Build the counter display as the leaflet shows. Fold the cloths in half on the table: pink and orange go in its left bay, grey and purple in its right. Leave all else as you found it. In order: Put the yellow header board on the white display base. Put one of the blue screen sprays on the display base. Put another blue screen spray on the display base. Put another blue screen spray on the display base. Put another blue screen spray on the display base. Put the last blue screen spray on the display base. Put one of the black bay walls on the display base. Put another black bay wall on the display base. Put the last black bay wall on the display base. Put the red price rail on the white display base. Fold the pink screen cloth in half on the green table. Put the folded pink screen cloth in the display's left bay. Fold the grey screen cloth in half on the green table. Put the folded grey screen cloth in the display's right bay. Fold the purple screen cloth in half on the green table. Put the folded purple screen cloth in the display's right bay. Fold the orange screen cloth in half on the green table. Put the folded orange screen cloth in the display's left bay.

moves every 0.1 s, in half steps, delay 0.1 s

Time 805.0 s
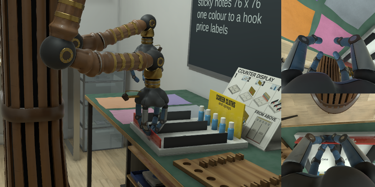C513 R515624617501600501544499590006t500483678i513497677m499510677r489499678e438540547 L510594731500600500600500510060t500540679i540500679m500460679r460500679e425546675

R498494498496500498500t496515491
Rt496515491
Rt496515491
R500498500498502500500t496515491
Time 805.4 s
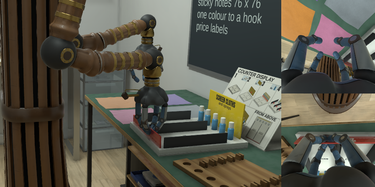C513 R515623617502600499544500590006t500484678i513497677m499510677r489499678e439540547 L510594731500600500600500510060t500540679i540500679m500460679r460500679e425546675

R500500500496502500500t496515491
R498502500t496515491
R498502500498500498500t496515491
Rt496515491r530491476
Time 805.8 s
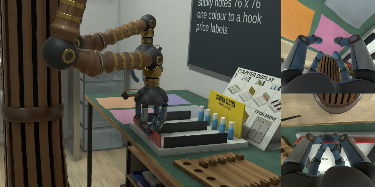C513 R515623617502600497544502590006t500484678i513497677m499510677r489499678e440541547 L510594731500600500600500510060t500540679i540500679m500460679r460500679e425546675

Rt496515491
Rt496515491
Rt496515491
Rt496515491
Rt496515491r530491477
Rt496515491
Rt496515491
R498500498t496515491
R498502500t496515491
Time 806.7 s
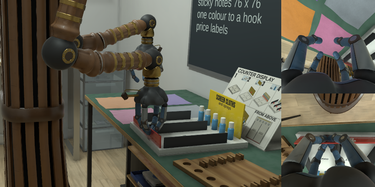C513 R515623617503600497544502590006t500484678i513497677m499510677r489499678e440541547 L510594731500600500600500510060t500540679i540500679m500460679r460500679e425546675

R498504500t496515491
R500504498502500500500t496515491
R500504498t496515491
R498504498504500502500t496515491
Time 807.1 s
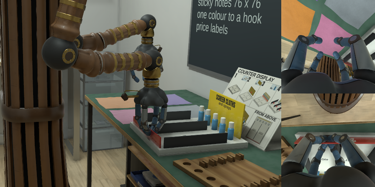C513 R515624617502600497544501590006t500484678i513497677m499510677r489499678e440541547 L510594731500600500600500510060t500540679i540500679m500460679r460500679e425546675

R498504498t496515491
R500506496502500500500t496515491
Rt496515491
R498502498t496515491
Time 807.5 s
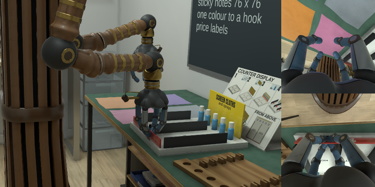C513 R515626617501600500544500590006t500484678i513497677m499510677r489499678e439540547 L510594731500600500600500510060t500540679i540500679m500460679r460500679e425546675

R498502498t496515491
Rt496515491
Rt496515491
Rt496515491
Rt496515491
Rt496515491
Rt496515491
R498502498502500500500t498508496i492504496m501482489r516496490
R498500498t500499500i499500500m500499500r501500500
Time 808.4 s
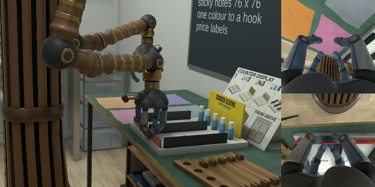C513 R515626617501600500544499590006t500484678i513497677m499510677r489499678e439540547 L510594731500600500600500510060t500540679i540500679m500460679r460500679e425546675

Ri501500500m500501500r499500500
Rt500499500i502501500m500501500r499500500
Rt500498500i503501500m501501499r499499499
Rt500497500i503501500m501502499r498499499
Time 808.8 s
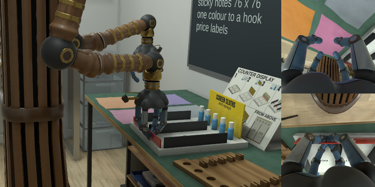C513 R515626617501600501544499590011t500482678i515496677m498513678r486500679e439540547 L510594731500600500600500510060t500540679i540500679m500460679r460500679e425546675

Rt500494500i507503501m501509500r492499500
Rt500494500i506503501m501512500r490500500
Rt500497500i505503501m501509501r493500501
Rt500501501m501504501
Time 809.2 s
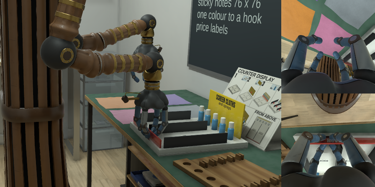C513 R515626617501600501544499590026t500475678i521499678m499521678r479499678e439540547 L510594731500600500600500510060t500540679i540500679m500460679r460500679e425546675

hold
hold
R500492500t500501500m500499500 L498500498500504500500t500502500i503500500m500498500r497500500
R500486500 L498500496500508500500
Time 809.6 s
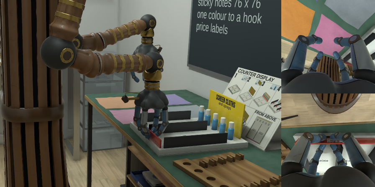C513 R515626617501600501544499590027t500477679i523500678m500523679r477499679e439540547 L510594731500600500600500509060t500540679i540500679m500460679r460500679e425546675

R498478498 L498500494500512500500t500502500m500498500
R496472498 L499500492500516500500
R498464498 L499500490500522500500
R498464498 L499502490500526500500
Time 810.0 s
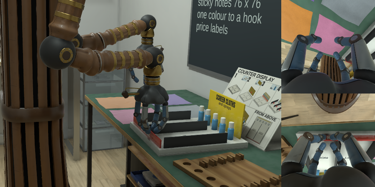C513 R515620617501600501544499590025t500477679i523500678m500523679r477499679e438540546 L510594730500600500600500498064t500542679i542500679m500458679r458500679e424546675

R498476498 L501504488500530500500
R498490500 L501504486500532500500
R500494500 L499504486500534500500
R500492500 L497504486500534500500
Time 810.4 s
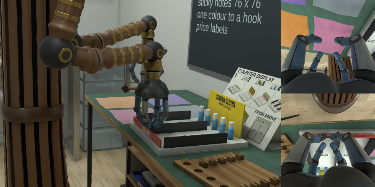C513 R515616617501600501544499590025t500477679i523500678m500523679r477499679e438540546 L511595727500600500597500475064t500542679i542500679m500458679r458500679e423546674

R498490498 L499502484500534500500
R498488498 L499502484500536498500
R498486498 L499504486500536498500
R500486500 L499504488500534500500
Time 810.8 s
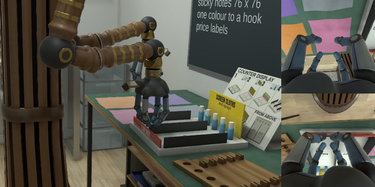C513 R515613617501600501544499590025t500477679i523500678m500523679r477499679e438540546 L510596724500600500586500449064t500542679i542500679m500458679r458500679e421546674

R500488504 L501504486500534500500
R502490506 L501504486500534500500
R502492506 L499504486500534500500
R501494508502500502500 L497502486500534500500
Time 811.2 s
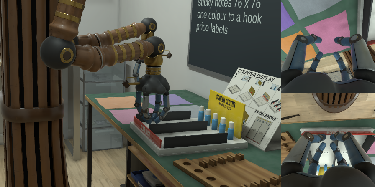C513 R516611618501600501544499590025t500477679i523500678m500523679r477499679e438540547 L511597721500600500569500428064t500542679i542500679m500458679r458500679e420545673

R501496510 L499502486498534500500
R503498512502500500500 L499504486498534500500
R505500514 L499504486500534500500
R505500514502500500500 L499504486500534500500
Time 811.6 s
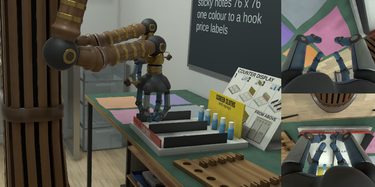C513 R517610621500600502544498590025t500477679i523500678m500523679r477499679e440541548 L511598718500600500548500412064t500542679i542500679m500458679r458500679e419545673

R503498512 L499504486500534500500
R503498512502498500500 L499504486500534500500
R505500514504498502500 L499504486500534500500
R505500514 L499506486500534500500
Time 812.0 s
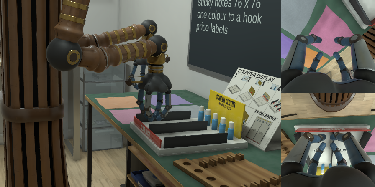C513 R518610624500600503543497590025t500477679i523500678m500523679r477499679e443542549 L511600715500600500522500403064t500542679i542500679m500458679r458500679e418545673

R503500512502500500500 L499506484500534500500
R503500512502500500500 L497506484500534500500
R505500512502500500500 L497504486500536498500
R505498514504500500500 L497504486500536498500
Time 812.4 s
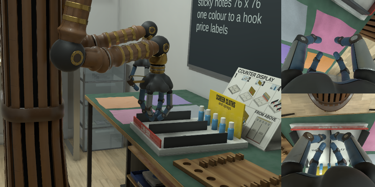C513 R519611628499600505543496590025t500477679i523500678m500523679r477499679e446543552 L511601712500600500492500400064t500542679i542500679m500458679r458500679e415545673

R503498514 L499504486500534500500
R503500512 L499504486500534500500
R503502512502500502500 L499506486500534500500
R503500514 L499506486500534500500
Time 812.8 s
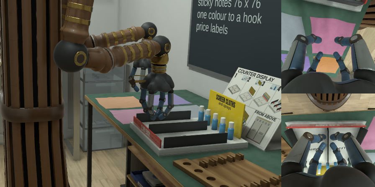C513 R520611631499600506543495590025t500477679i523500678m500523679r477499679e447543553 L511602709500600500468500405064t500542679i542500679m500458679r458500679e414545673

R505498514504500500500 L499504486500534500500
R503498514 L497504484500534500500
R503500512502498500500 L497506484500534500500
R503500512502498500500 L497506486500534500500
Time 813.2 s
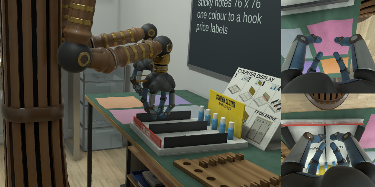C513 R522611634498600508543493590025t500477679i523500678m500523679r477499679e450544554 L511604706500600500444500417064t500542679i542500679m500458679r458500679e413545673

R505500514 L499504486498534500500
R505500514502500502500 L501504484498534498500
R503500512504500502500 L503506482498534496500
R503500512 L504506480496534496500
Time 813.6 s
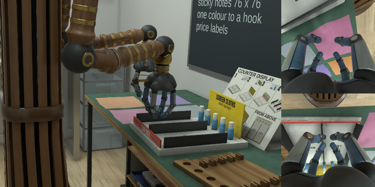C513 R523611638497599509542493590025t500477679i523500678m500523679r477499679e452544556 L511605703501600499424500435064t500542679i542500679m500458679r458500679e411545674

R503498512502500500500 L502504480496534496500
R505498514502500500500 L501504482496534494500
R505500514504500500500 L503506482496534494500
R503500514 L503506482498534496500
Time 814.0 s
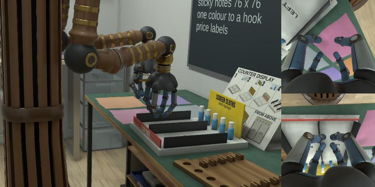C513 R524611641497599511542491590025t500477679i523500678m500523679r477499679e455545557 L512607699504600496409502458064t500542679i542500679m500458679r458500679e409544674

R503500512 L501506482498534496500
R505500512502498500500 L501504482496534496500
R505498514504498502500 L503504482496534496500
R503498514 L503506482496534496500
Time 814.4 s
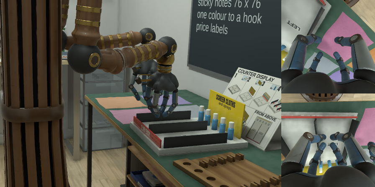C513 R525611644496599513542490590025t500477679i523500678m500523679r477499679e457545559 L513608695505600493402504483064t500542679i542500679m500458679r458500679e408544675

R503500512502500500500 L503506482496534494500
R503500512502500500500 L504504480496534494500
R503500512502500500500 L502504480496534496500
R505500512502500500500 L503506482498532496500
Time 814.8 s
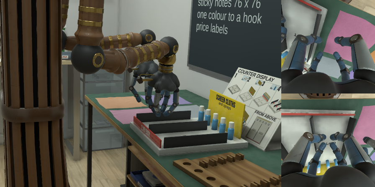C513 R526612648495599514542489590025t500477679i523500678m500523679r477499679e459545560 L514610691507599488401508510064t500542679i542500679m500458679r458500679e408544676

R505498512 L503506484498530496500
R503498510502500500500 L503504486498526496500
R501500508 L503502488498522498500
R500500506502500500500 L501502490498518498500
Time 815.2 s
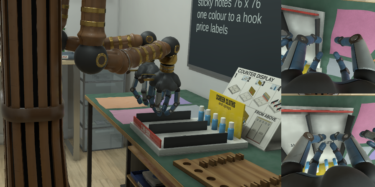C513 R528612650495599515542488590025t500477679i523500678m500523679r477499679e462545562 L515611688506599486406511531064t500542679i542500679m500458679r458500679e408544677

R500498504 L499502492498514498500
R500498502502500500500 L498500494498510498500
hold
hold
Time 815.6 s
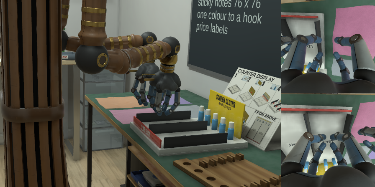C513 R528612652495599516542487590025t500477679i523500678m500523679r477499679e462545562 L515611687506598484409512540064t500542679i542500679m500458679r458500679e409544677

L498500498
hold
hold
L498498496
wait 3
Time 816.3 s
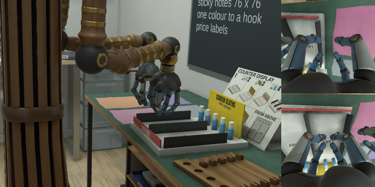C513 R528612652495599516542487590025t500477679i523500678m500523679r477499679e462545562 L515611686506598484409512540064t500542679i542500679m500458679r458500679e408544677

B500503500
B500511500
B500523500
B500535500
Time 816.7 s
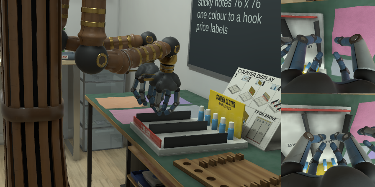C513 R527612654494598517542487590025t500477679i523500678m500523679r477499679e462545564 L514611688506599484409512540064t500542679i542500679m500458679r458500679e408544679

B500544500
B500550500
B500554500
B500555500
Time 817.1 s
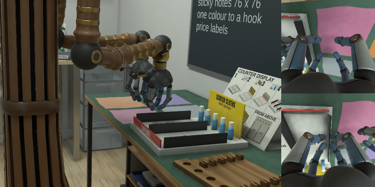C513 R520612674495599516542487590025t500477679i523500678m500523679r477499679e455545581 L507612708506598483409512540064t500542679i542500679m500458679r458500679e401544696

B500553500
B500548500
B500541500
B500532500
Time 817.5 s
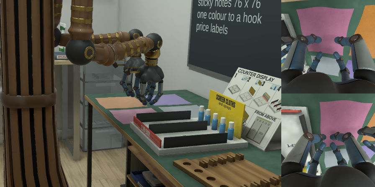C513 R511612695495599516542488590025t500477679i523500678m500523679r477499679e447545603 L498612730506598483409513540064t500542679i542500679m500458679r458500679e393544718

B500521500
B500509500
hold
hold
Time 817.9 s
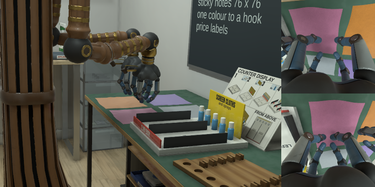C513 R509612702495599516542488590025t500477679i523500678m500523679r477499679e443545613 L496612737506598483409513540064t500542679i542500679m500458679r458500679e390544727

hold
hold
hold
hold
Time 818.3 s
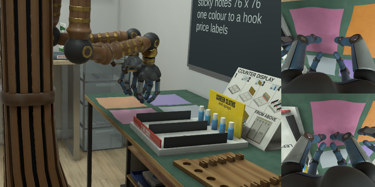C513 R509612701495598516542487590025t500477679i523500678m500523679r477499679e443545612 L496611736506598484409512540064t500542679i542500679m500458679r458500679e390544727

hold
hold
hold
R500502498t500495500i505500500m500505500r495501500 L500502498
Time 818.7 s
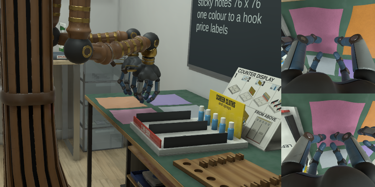C513 R509612702495599516542487590025t500477679i523500678m500523679r477499679e443545613 L496611737506598483409512540064t500542679i542500679m500458679r458500679e390544727

R498508498t500489500i511500500m500511500r490501500 L498508498
R498512496t500485499i516500500m500516500r485500500 L498512498
R500516496t500486500i516500501m500516501r485500501 L498516496
R500520494t500491500 L500520494
